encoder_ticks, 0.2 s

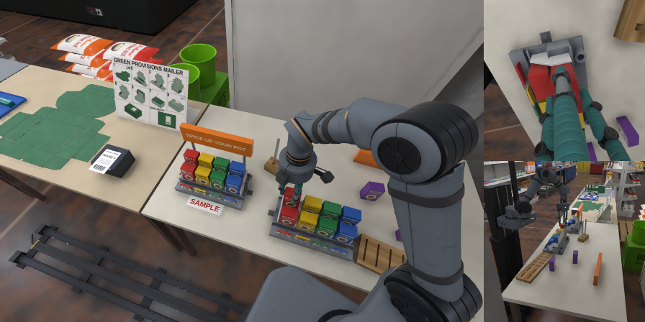R joints 20 -82 31 104 -19 56 -84, 384 247 158, 2 -8 -100, 71 70 -4, 42. Torso joints 792. Base. Camera 2 207 816, 50 31 -81, 52 -85 0
2276,1110,2406,3236,1828,2684,1093,42,792,0,0,2048

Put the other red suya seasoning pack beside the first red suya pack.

2329,1087,2411,3272,1895,2589,1065,38,792,0,0,2048
